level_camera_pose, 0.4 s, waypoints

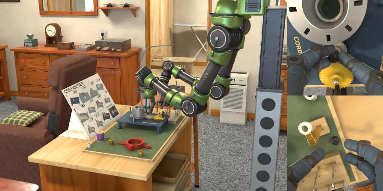R 113 725 2283, 3 100 4, 57 -4 82, 28, tips 0 -23 146, 12 21 147, -12 21 146. L 25 695 2075, -2 100 -4, 50 4 87, 6, tips 0 13 146, 12 -8 147, -12 -13 147. Base. Camera 795, 0 28 96, 100 1 0
R528681821503600504557496582028t500500500i500500500m500500500 L506674769498600496550504587006t500500500i500500500m500500500 B500500500

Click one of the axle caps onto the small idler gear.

L506673769498600496550504587000t500496499i500502499m500506498
